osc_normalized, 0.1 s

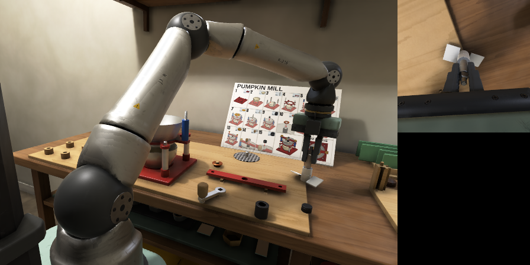R 474 -338 896, -1 0 -100, -24 -97 0, 14. Base. Camera -199 -274 1117, 89 37 -26, 39 -92 5

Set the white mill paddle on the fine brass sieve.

[-0.010, 0.059, 0.070, 0.000, 0.000, 0.047, 1.00, 0.000, 0.000, 0.000]
